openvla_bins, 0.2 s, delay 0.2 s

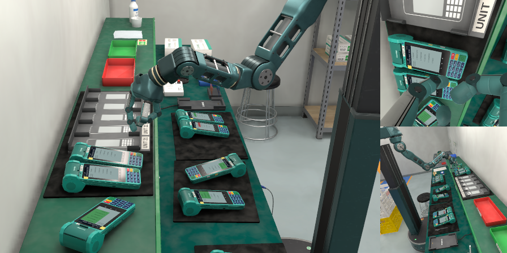R -160 1 1345, -35 90 27, 90 40 -17, 9, tips 0 0 152, 17 10 113, -17 10 113. Base. Camera 906, 3 -90 -44

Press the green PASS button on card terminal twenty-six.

105 140 132 125 118 128 17 128 128 128 128 128 128 128 128 128 128 128 128
